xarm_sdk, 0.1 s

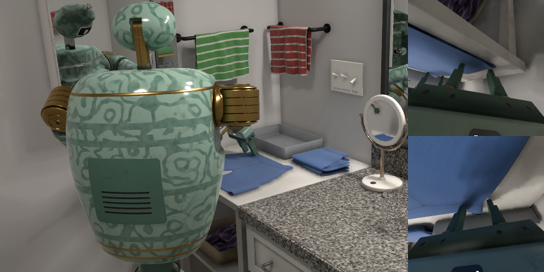R 703 -176 880, 33 -32 -89, 69 72 0, 49. L 604 49 880, 59 -31 -74, 45 89 -1, 52. Base. Camera -1190 -440 1508, 93 22 -28, 21 -98 -7
right.set_servo_cartesian([703.0, -175.9, 880.4, 179.8, 27.5, 136.1])
right.set_gripper_position(376)
left.set_servo_cartesian([604.1, 48.6, 879.7, -179.2, 42.0, 153.6])
left.set_gripper_position(398)
base.move(0.0, 0.0, 0.0)

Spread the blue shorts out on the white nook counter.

right.set_servo_cartesian([702.9, -176.1, 879.1, 179.8, 27.6, 136.0])
left.set_servo_cartesian([604.0, 48.6, 878.3, -179.2, 42.0, 153.6])
base.move(0.1, -0.2, 0.0)
